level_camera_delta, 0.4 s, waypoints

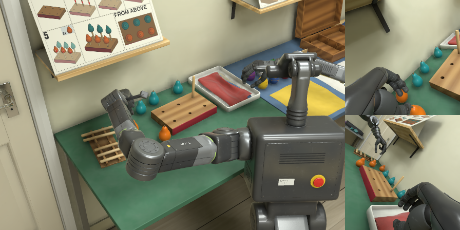R 332 955 1423, -49 87 4, -86 -50 8, 26, tips 15 26 125, 21 67 126, 4 68 125, -12 68 122, -27 69 109. L -164 949 1230, 20 93 30, 18 26 -95, 20, tips 15 -29 125, 24 -64 126, 6 -64 125, -10 -40 66, -21 -39 60. Base. Camera 1083, 0 62 78, 100 0 0

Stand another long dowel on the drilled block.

R500501500500500500501t500500500i500501500m500500500r500500500l500500500 L358533445489479491498t500499500i500501500m500501500r499500500l500500500 B500500500
